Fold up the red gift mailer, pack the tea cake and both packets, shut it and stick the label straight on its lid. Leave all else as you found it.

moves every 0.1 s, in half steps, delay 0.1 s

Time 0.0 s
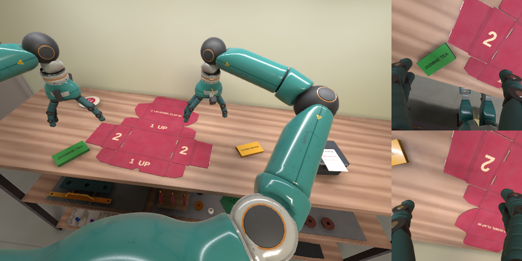C544 R521613387500600499402500483126t500425646i512574647m488574647e582568347 L410612373500600500598500519126t500575645i512426647m488426647e367565314

hold
R500494500 L500494500e498506502
R500478500e498506506 L500478500e498514508
R500460500502500500500e496508510 L500460500502500500500e500512512
R500452500e494498508 L500450500e502502512
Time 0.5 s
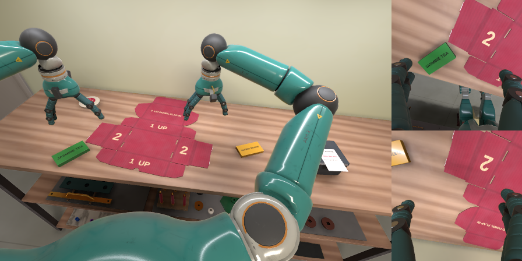C544 R520610387500600499402500482126t500425646i512574647m488574647e582568347 L410609373500600500598500519126t500575645i512426647m488426647e367566315

R500450500e494486506 L500450500e506492510
R500462500e494484504 L500462500e508488508
R500480500498500500500e494492504 L500480500e506494508
Re496506506 L500496502498500500500e504508508
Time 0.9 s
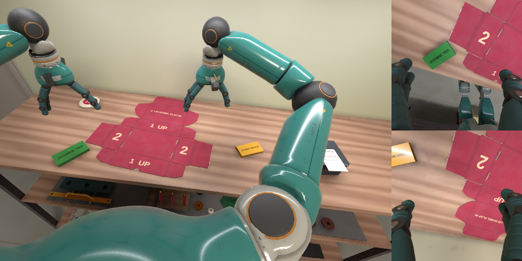C544 R521600387500600500402500482126t500425646i512574647m488574647e580566348 L410599373500600500598500519126t500575645i512426647m488426647e368565316

R500502500 Le504512506
hold
R500498500500500500500
hold
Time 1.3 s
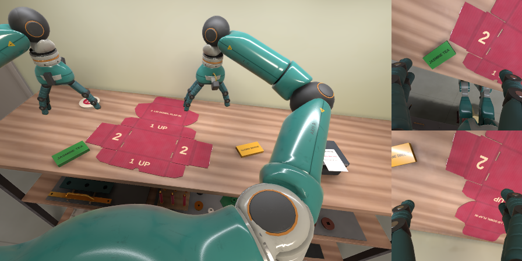C544 R521600387500600499402500482126t500425646i512574647m488574647e580567349 L410599373500600499598500519126t500575645i512426647m488426647e369567317

B500501499
B498504493
B494510484
B491517474
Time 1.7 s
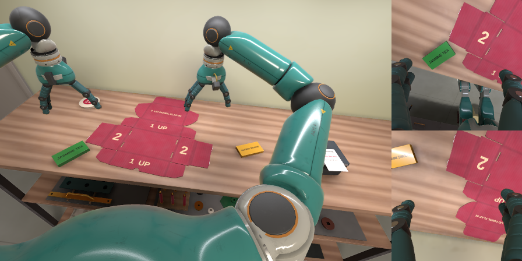C544 R522600386500600499401500484126t500425646i512574647m488574647e580566348 L411599374500600499599500517126t500575645i512426647m488426647e369567318

B488523465
B486528458
B484531452
B483534447
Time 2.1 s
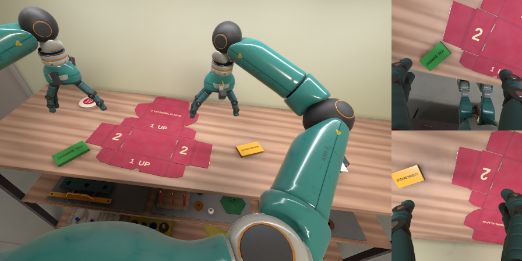C544 R527600374500600499400500495126t500425646i512574647m488574647e581566332 L416599374500600499600500506126t500575645i512426647m488426647e368567323

B482536445
B482536445
B483535447
L500500500 B484532450
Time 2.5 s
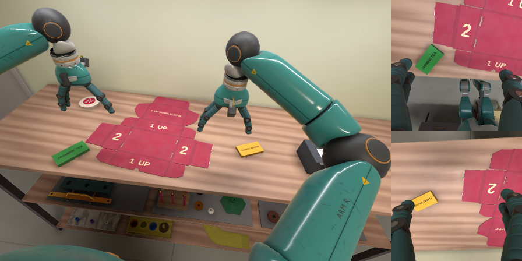C544 R533600355500600500401500511126t500425646i512574647m488574647e580566306 L423599374500600500599500490126t500575645i512426647m488426647e368567331

B486529456
B488524462
B491518471
B493512480
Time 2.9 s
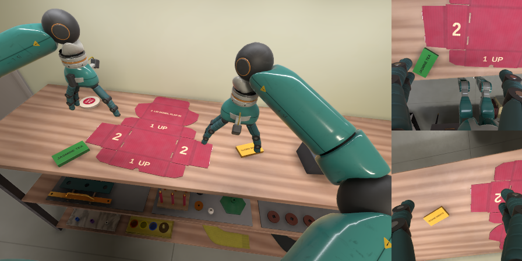C544 R536600341500600500403500524126t500425646i512574647m488574647e575566284 L429599373500600500597500477126t500575645i512426647m488426647e369566338

B497506491
hold
hold
hold
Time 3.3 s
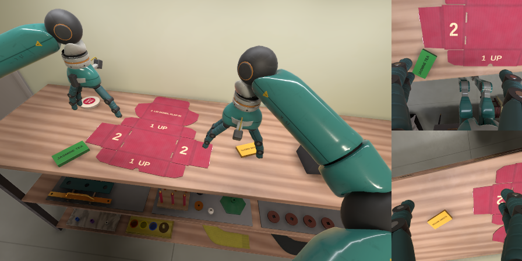C544 R536600338500600500403500526126t500425646i512574647m488574647e574566279 L430599373500600500597500475126t500575645i512426647m488426647e369566340

hold
hold
hold
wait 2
R498500500500498502500
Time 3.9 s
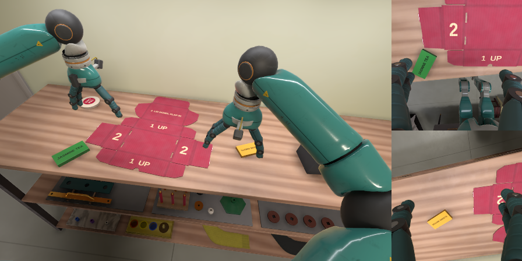C544 R536600338500600499403500526126t500425646i512574647m488574647e574566279 L431599373500600500597500475126t500575645i512426647m488426647e369567340

R494504500500496504500
R488506498498492508500
R482508498498488512500
R476510498498484516500
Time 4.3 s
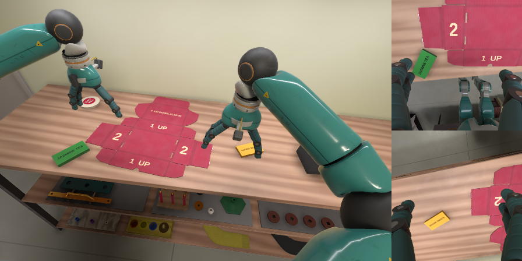C544 R535601338496600499403497523126t500425646i512574647m488574647e574567279 L431599373500600500597500475126t500575645i512426647m488426647e369567340

R470510498500480520500e504504496
R464510496500476526500e506506492
R458508494502474530500e504510496
R452508494502474534500e506516494
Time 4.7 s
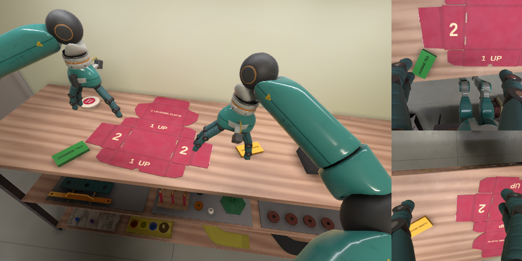C544 R528603337482598497402482509126t500425646i512574647m488574647e575569278 L431599373500600500597500475126t500575645i512426647m488426647e370567340

R448504496504472538500e506516494
R446502496506470542500e506518494
R444490496512470546500e506518494
R442484498514474550500e508516488
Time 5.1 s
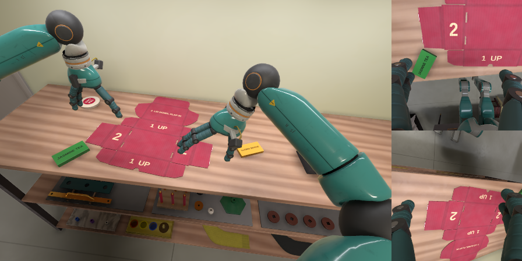C544 R517604336457590493411456488126t500425646i512574647m488574647e576572277 L431599373500600499597500475126t500575645i512426647m488426647e370567340

R444480500518476552500e508520488
R446470506522480556500e508520488
R452464510524486558500e508524490
R460452518528492560500e508524488
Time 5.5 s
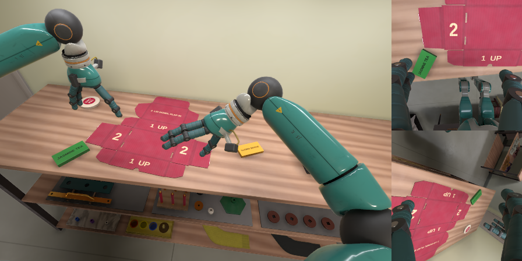C544 R503598336427568492438429466126t500425646i512574647m488574647e577576275 L431599373500600500597500475126t500575645i512426647m488426647e369566340

R472446526532498560500e508526486
R484442536534508558500e508524484
R498444544536516556500e508526484
R514444554536526554500e510528478
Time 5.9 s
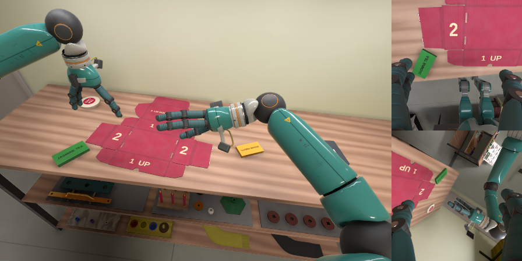C544 R496586342405531502473419448126t500425646i512574647m488574647e579581272 L431599373500600500597500475126t500575645i512426647m488426647e369566340

R532448562532536550500e510526478
R548452568528544544500e508524480
R559458574522548540500e506524482
R568464572514550538500e504524486
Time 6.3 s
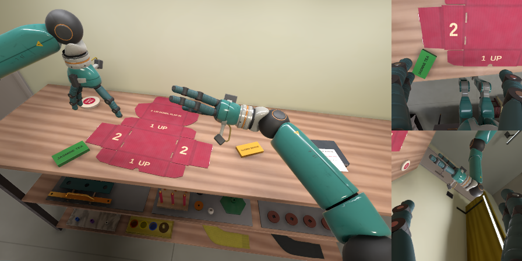C544 R502574356405491529486426434126t500425646i512574647m488574647e581587268 L431599373500600500597500475126t500575645i512426647m488426647e369566340

R572468568504550538500e504524486
R572470562496546538500e502524488
R568480556486540536500e500524492
R566490552480534536500e498522496
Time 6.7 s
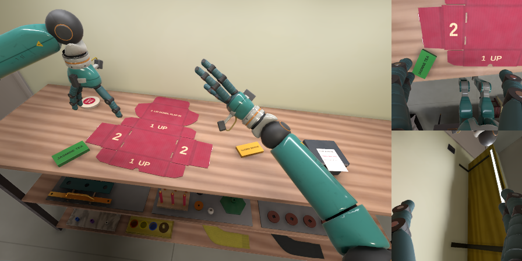C544 R518566371427466560483424437126t500425646i512574647m488574647e582591265 L431599373500600500597500475126t500575645i512426647m488426647e369567340

R562506546474530534500e498524496
R556520540470528530500e498524494
R548536534466522528500e498524494
R536546526464514526500e498520494
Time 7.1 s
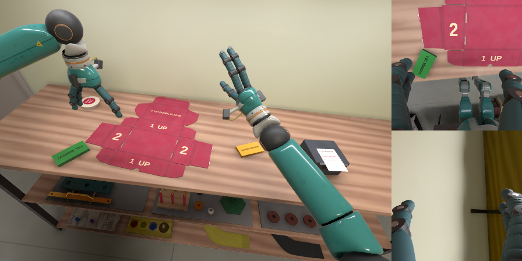C544 R532567382452465581490411456126t500425646i512574647m488574647e581595264 L431599373500600500597500475126t500575645i512426647m488426647e369567340

R524556520460508524500e496524496
R512560510460502522500e494526494
R500560500460496520500e496524494
R486560492462488518500e498520494
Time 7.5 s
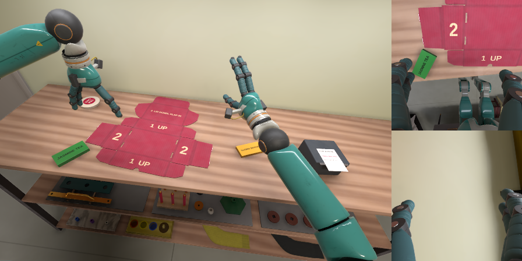C544 R538579387462483591504401483126t500425646i512574647m488574647e581600263 L431599373500600500597500475126t500575645i512426647m488426647e369566340

R474554484464484518500e498518494
R464548474468480516500e498518494
R458538466472474514500e498516492
R456534460474468508500e496514496
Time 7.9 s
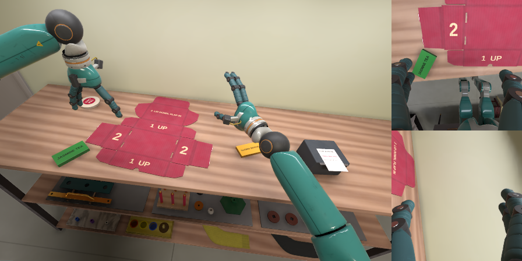C544 R532591383453502588517402511126t500425646i512574647m488574647e580604261 L431599373500600500597500475126t500575645i512426647m488426647e370567340

R462528460478464498500e496510502
R474524466486466486500
R486524472492468476500
R500522478496472472500
